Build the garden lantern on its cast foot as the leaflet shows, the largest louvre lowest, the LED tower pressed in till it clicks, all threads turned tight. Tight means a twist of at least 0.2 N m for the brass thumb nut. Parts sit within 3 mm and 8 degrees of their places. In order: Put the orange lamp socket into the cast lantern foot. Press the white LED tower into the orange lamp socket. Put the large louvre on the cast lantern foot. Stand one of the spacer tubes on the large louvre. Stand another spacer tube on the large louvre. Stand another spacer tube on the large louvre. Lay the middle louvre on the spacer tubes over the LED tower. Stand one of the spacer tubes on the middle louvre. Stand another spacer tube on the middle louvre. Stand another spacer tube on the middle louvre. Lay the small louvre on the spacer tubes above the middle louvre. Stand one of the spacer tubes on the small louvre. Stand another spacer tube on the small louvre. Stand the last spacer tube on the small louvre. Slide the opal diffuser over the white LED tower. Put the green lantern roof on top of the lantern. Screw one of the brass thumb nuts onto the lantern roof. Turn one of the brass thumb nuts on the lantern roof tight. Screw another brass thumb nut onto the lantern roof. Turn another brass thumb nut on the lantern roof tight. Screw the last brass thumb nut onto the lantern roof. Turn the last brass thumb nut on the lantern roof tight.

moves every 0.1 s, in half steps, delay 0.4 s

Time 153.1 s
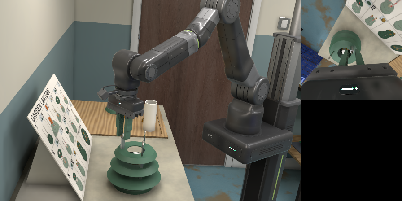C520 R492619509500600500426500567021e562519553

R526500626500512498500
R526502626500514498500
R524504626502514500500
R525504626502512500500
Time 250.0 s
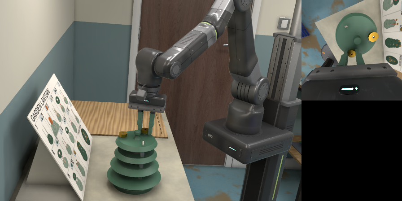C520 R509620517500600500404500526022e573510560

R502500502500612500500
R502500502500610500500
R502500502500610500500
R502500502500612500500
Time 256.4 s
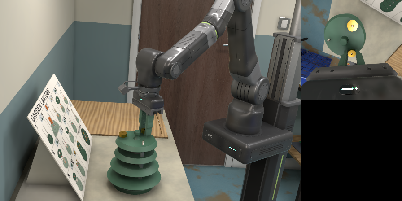C520 R509620517500600500455500589024e573510560

R500498502500612500500
R500498502500612500500
R500498502500610500500
R500498502500610500500
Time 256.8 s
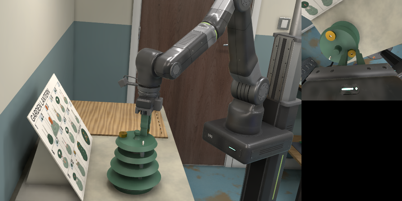C520 R509620517500600500536500593024e573510560

R500498502500612500510
R500498502500612500507
R500498502500596500500
R502498502500518500500
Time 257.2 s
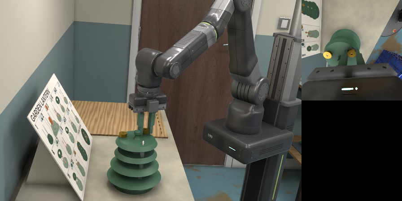C520 R509620517500600500593500536024e573510560

R502500502500436500500
R502500502500396500500
R502498502500388500500
R502498502500388500500
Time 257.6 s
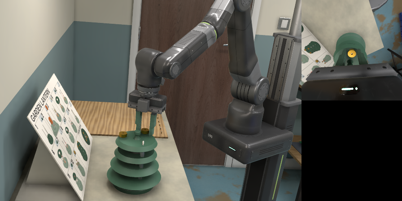C520 R509620517500600500591500458030e573510560

R500498502500388500500
R500498502500388500500
R502498502500390500500
R502500502500390500500
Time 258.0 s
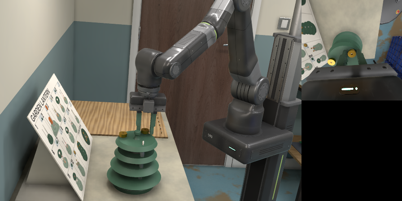C520 R509620517500600500598500520031e573510560

R500500502500388500500
R500498502500388500500
R502498502500388500500
R502498502500390500500
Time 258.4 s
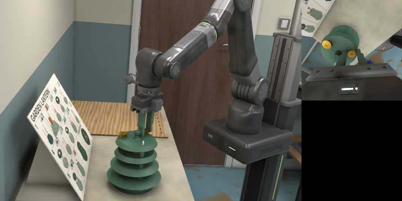C520 R509620517500600500550500586031e573510560

R502498500500390500500
R500498500500388500500
R500500502500388500500
R500500502500390500500
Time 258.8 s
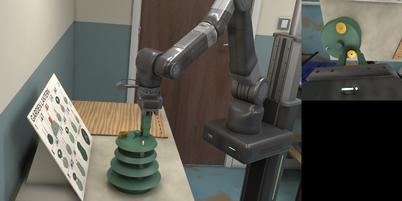C520 R509620517500600500469500595031e573510560

R502498502500390500500
R502498502500388500500
R502498502500388500500
R500498502500388500500
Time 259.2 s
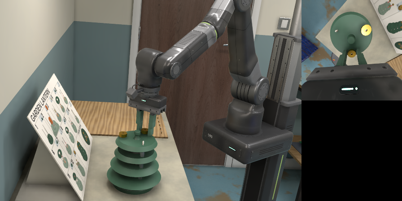C520 R509620517500600500409500541031e573510560

R500498502500390500500
R502500502500390500500
R502500502500388500500
R500498502500388500500
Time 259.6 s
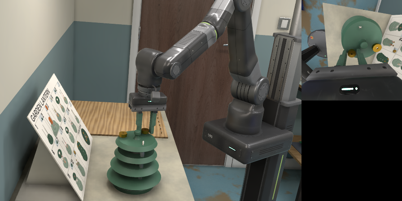C520 R509620517500600500409500460031e573510560

R500498502500390500500
R502498502498390500500
R502498502498396500469
R500498502500436500500
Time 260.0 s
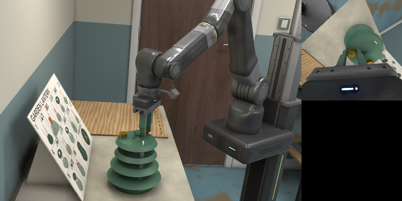C520 R509620517500600500469500405031e573510560

hold
hold
hold
hold
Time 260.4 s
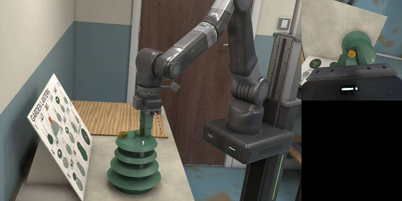C520 R509620517500600500548500412031e573509561

hold
R502498502500548500500
R502498502500594500500
R500498502500610500500
R500498502500610500500
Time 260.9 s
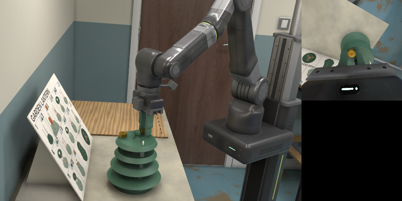C520 R509620517500600500556500417024e573510560

R500498502500612500500
R500498502500612500500
R500498502500610500500
R500498502502610500500
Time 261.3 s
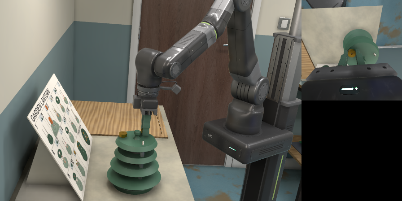C520 R509620517500600500504500400024e573510560

R502498502502612500500
R502498502500612500500
R502498502500612500500
R500498502500612500500
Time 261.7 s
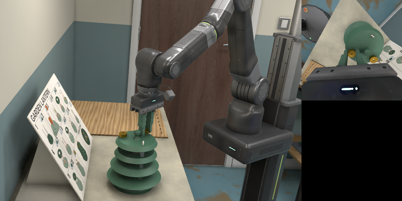C520 R509620517500600500428500430024e573510561

R500498502500610500500
R500498502500610500500
R500498502500612500500
R500498502500612500500
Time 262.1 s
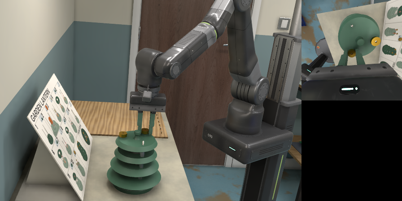C520 R509620517500600500402500517024e573510560

R500498502500610500500
R500498502500610500500
R500498502500612500500
R500498502500612500500
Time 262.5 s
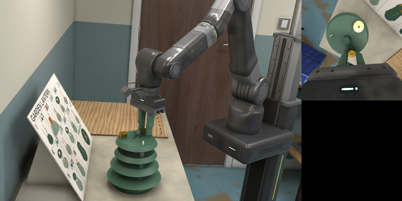C520 R509620517500600500438500579024e573510560

R500498502500612500500
R500498502500610500500
R500498502500610500500
R500498502500612500500
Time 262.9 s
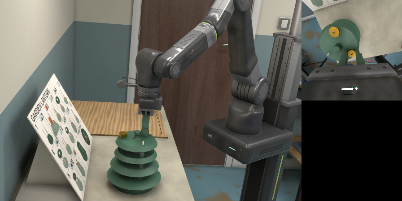C520 R509620517500600500517500599024e573510560

R500498502500612500500
R502498502500610500510
R502498502500610500507
R500498502500596500500
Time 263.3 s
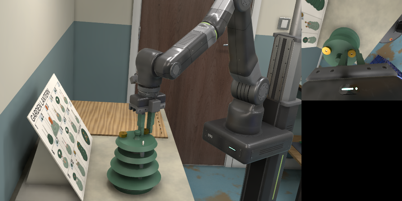C520 R509620517500600500584500554024e573510560

R500498502500520500500
R500498502500436500500
R502498502500396500500
R502498502500388500500
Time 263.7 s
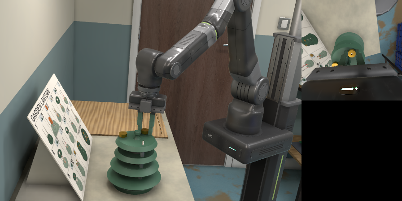C520 R509620517500600500596500473024e573510560

R502498502500388500500
R502498502500388500500
R502498502500388500500
R500500502500390500500
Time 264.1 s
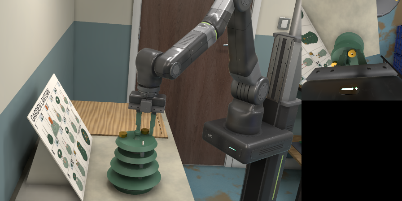C520 R509620517500600500600500498031e573510560

R500500502500390500500
R500498502500388500500
R502498502500388500500
R502498502500390500500
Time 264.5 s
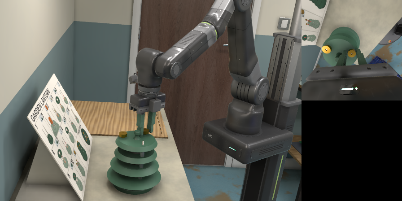C520 R509620517500600500568500574031e573509561

R502498500500390500500
R500498500500388500500
R500500502500388500500
R500500502500388500500
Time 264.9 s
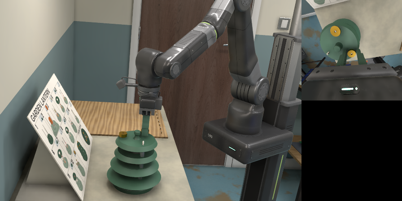C520 R509620517500600500491500600031e573509561

R502498502500390500500
R502498502500390500500
R502498502500388502500
R500498502500388502500
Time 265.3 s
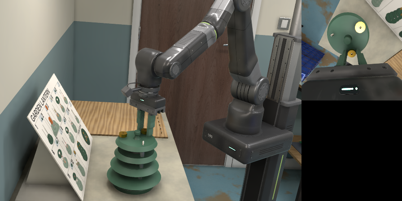C520 R509620517500600500420500560031e573510560

R500498502500388500500
R500500502500390500500
R502500502500390500500
R502498502500388500500
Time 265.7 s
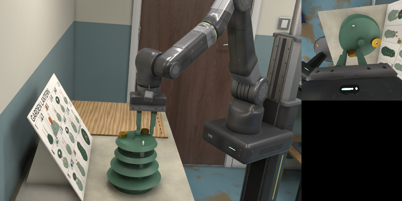C520 R509620517500600500402500480031e573510560

R502498502500388500500
R500498502500390500500
R500498500500390500500
R502498500500396500469
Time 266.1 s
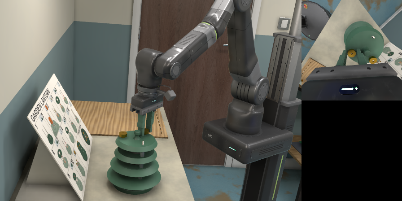C520 R509620517500600500449500414031e573510560

R502498502500436500500
hold
hold
hold
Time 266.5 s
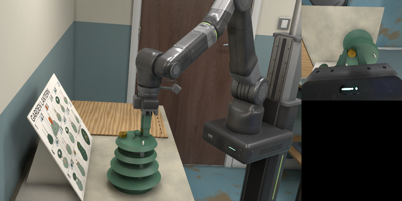C520 R509620517500600500529500404031e573510560

hold
hold
R500498502498548500500
R500498502498594500500
R500498502500610500500
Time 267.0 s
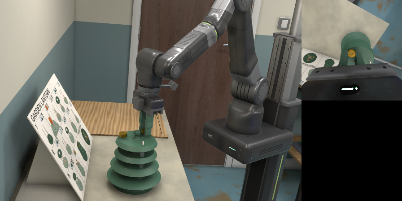C520 R509620517500600501555501416022e573510560

R500498502500610500500
R500498502500610500500
R500498502500610500500
R500498502500612500500
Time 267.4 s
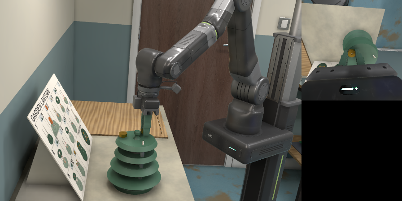C520 R509620517500600500513500401022e573510560

R500498502500612500500
R500498502500610500500
R500498502500610500500
R500498502500610500500
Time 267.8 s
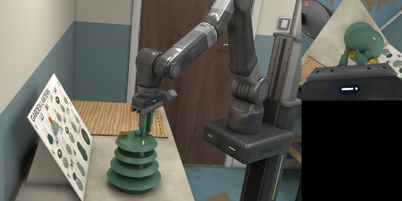C520 R509620517500600500436500424022e573510560

R500498502500612500500
R500498502500612500500
R500498502500610500500
R500498502500610500500
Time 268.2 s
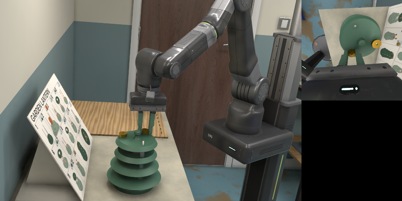C520 R509620517500600500400500496022e573510560

R500498502500610500500
R500498502500612500500
R500498502500612500500
R500498502500610500500
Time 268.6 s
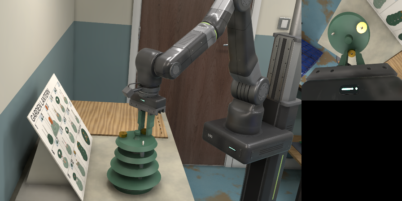C520 R509620517500600500430500572022e573510560

R500498502502610500500
R500498502502610500500
R500498502500610500500
R500498502500612500500
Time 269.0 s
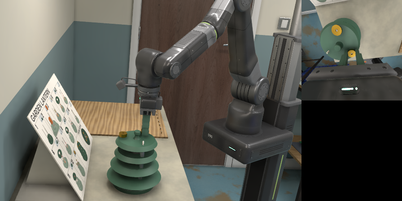C520 R509620517500600500506500600022e573510560

R500498502500612500500
R500498502500610500500
R500498502500610500510
R500498502500612500509
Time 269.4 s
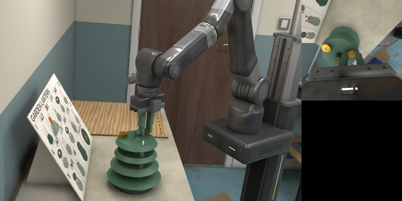C520 R509620517500600500578500563022e573510560

R500498502500596500500
R500498502500518500500
R502498502500434500500
R502498502500396500500
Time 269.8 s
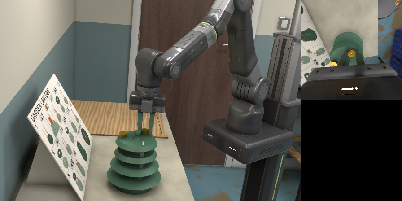C520 R509620517500600500599500484022e573510560

R502498502500390500500
R502498502500388500500
R502500502500388500500
R502500502500388500500
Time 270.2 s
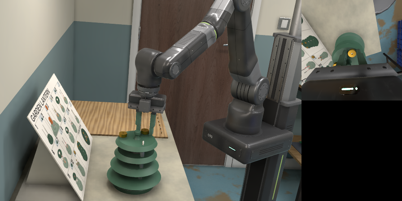C520 R509620517500600500600500499031e573510560

R502498502500388500500
R500498502500390500500
R500498502500390500500
R500498500500388500500
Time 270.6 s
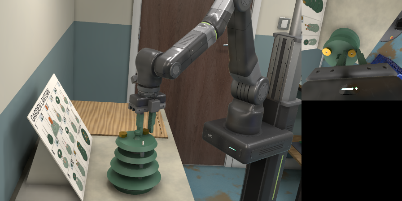C520 R509620517500600500575500567031e573510560

R502498500500388500500
R502500502500390500500
R502500502500390500500
R500498502500388500500
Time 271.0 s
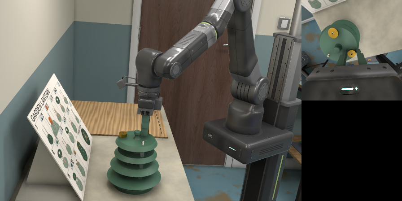C520 R509620517500600500501500600031e573510560

R500498502500388500500
R502498502500390500500
R502498502500390500500
R502498502500388500500
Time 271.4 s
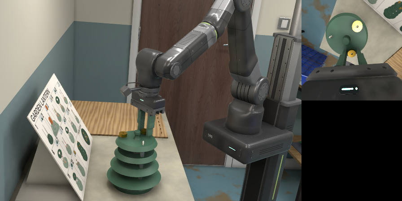C520 R509620517500600500426500567031e573510560

R500498502500388500500
R500498502500388500500
R500500502500388500500
R502500502500390500500
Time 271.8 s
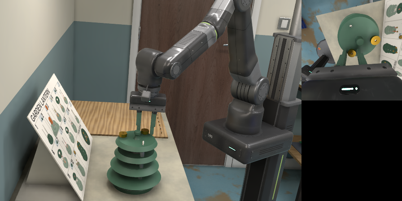C520 R509620517500600500400500490031e573510560

R502498502500390500500
R502498502500388500500
R500498502498388500500
R500498500498390500500
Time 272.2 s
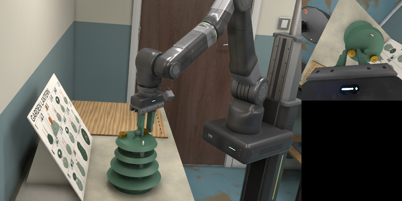C520 R509620517500600500441500419031e573510560

R500498502500398500469
R502500502500436500500
R502500502500480500500
hold
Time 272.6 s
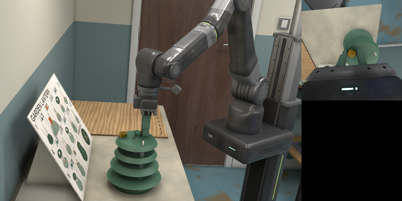C520 R509620517500600500520500402031e573510560

hold
hold
hold
R500498502500546500500
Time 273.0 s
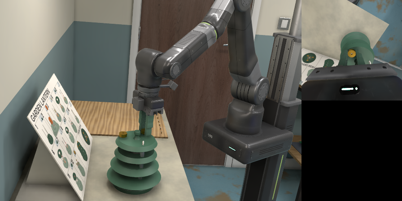C520 R509620517500600500555500417023e573510560

R500498502500592500500
R500498502500610500500
R500498502500612500500
R500498502500612500500
R500498502500612500500
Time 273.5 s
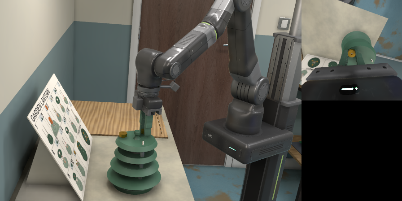C520 R509620517500600500534500406022e573510560

R500498502500610500500
R500498502500610500500
R500498502500612500500
R500498502502612500500
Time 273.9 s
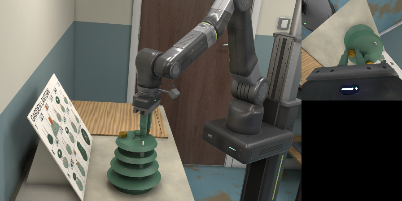C520 R509620517500600500453500412022e573510560

R500498502502612500500
R500498502500612500500
R500498502500612500500
R500496502500612500500
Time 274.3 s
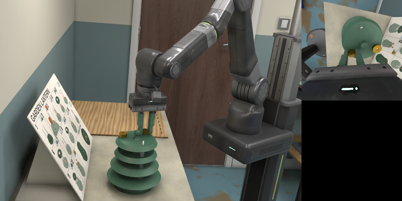C520 R509620517500600500403500476022e573510560

R502496502500612500500
R502496502500612500500
R502496502500612500500
R502496502500604500500
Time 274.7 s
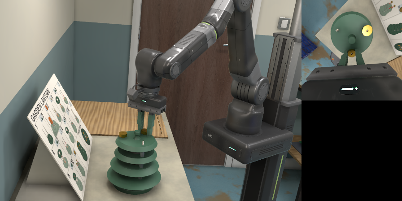C520 R509620517500600500417500556022e573510560

R500496502500566500500
hold
hold
hold
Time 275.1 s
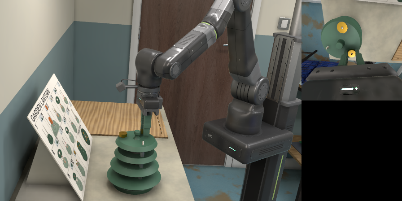C520 R509620517500600500485500599022e573510560

hold
R502496502500536500500
R502496502500572500500
R502496502500584500500
R502496502500584500500
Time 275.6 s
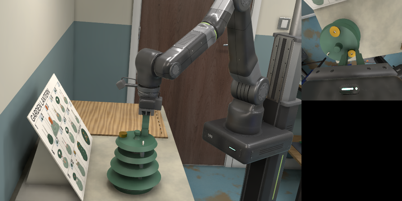C520 R509620517500600500504500600022e573510560

R500496502500586500500
R500496502500586500500
R500496502500586500500
R502498502500580500500
